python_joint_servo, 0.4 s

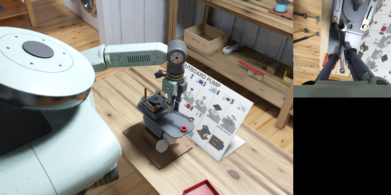R joints -77 115 70 113 58 97 -146, 609 87 276, 0 0 -100, 97 23 0, 14. Torso joints 617. Base. Camera 15 -513 1008, 48 61 -63, 79 -61 0
arm.servo_j([-1.351, 2.012, 1.215, 1.978, 1.019, 1.693, -2.542])
arm.gripper.move(0.014)
torso.move(0.617)
base.move(0.000, 0.000, 0.000)

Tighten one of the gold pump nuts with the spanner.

arm.servo_j([-1.341, 1.953, 1.228, 2.015, 1.073, 1.693, -2.703])
arm.gripper.move(0.000)
